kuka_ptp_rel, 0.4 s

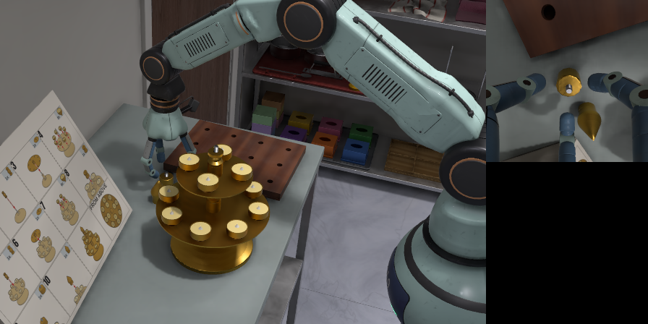R joints 25 46 74 4 53 -141, 538 -258 49, -1 0 -100, -40 92 1, 50, tips 0 -33 146, 28 17 146, -28 16 146. Torso joints 279. Base. Camera 394 942 901, -2 -82 -57, -100 -2 6

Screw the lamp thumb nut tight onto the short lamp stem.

PTP_REL {A1 -0.29, A2 1.64, A3 0.56, A4 0.08, A5 -2.21, A6 0.11}
GRIP(41.7)
SET_thumb({thumb_x 0.0, thumb_y 3.6, thumb_z 0.2})
SET_index({index_x -3.8, index_y -2.4, index_z -0.4})
SET_middle({middle_x 2.6, middle_y -1.3, middle_z 0.2})
